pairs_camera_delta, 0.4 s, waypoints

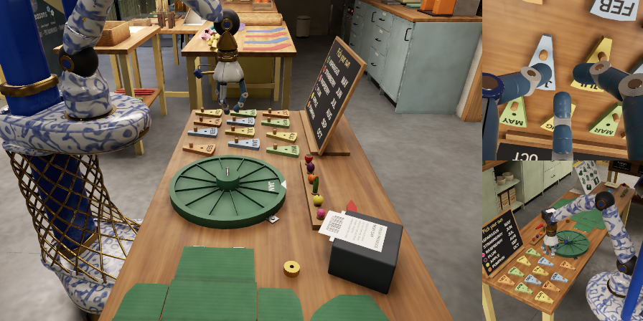R -37 -166 1104, 1 87 49, 33 -47 82, 23, tips 0 -20 147, 17 9 146, -17 10 146. Base. Camera 527, 0 -87 -50

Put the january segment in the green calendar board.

position x=+0 y=+0 z=+0 grip=+1 index index_x=+0 index_y=+0 index_z=+0 middle middle_x=+0 middle_y=+0 middle_z=+0 | base forward=+33 left=-18 turn_left=+0.8
